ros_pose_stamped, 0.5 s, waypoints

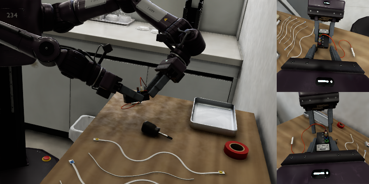R 617 326 81, 36 83 -42, 91 -20 37, 40. L 620 367 94, 13 -71 -69, -91 20 -37, 48. Camera 1337 -71 454, -80 45 -40, 44 89 10
right_pose: {position: {x: 0.6174, y: 0.3256, z: 0.0807}, orientation: {x: -0.589, y: -0.602, z: -0.502, w: 0.195}}
right_gripper: {position: 0.0397}
left_pose: {position: {x: 0.6205, y: 0.3671, z: 0.0936}, orientation: {x: 0.523, y: -0.756, z: 0.358, w: 0.162}}
left_gripper: {position: 0.0483}

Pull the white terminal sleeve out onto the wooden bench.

right_pose: {position: {x: 0.6167, y: 0.3254, z: 0.0808}, orientation: {x: -0.588, y: -0.604, z: -0.501, w: 0.197}}
right_gripper: {position: 0.0300}
left_pose: {position: {x: 0.6236, y: 0.3925, z: 0.1141}, orientation: {x: 0.523, y: -0.756, z: 0.359, w: 0.161}}
left_gripper: {position: 0.0153}
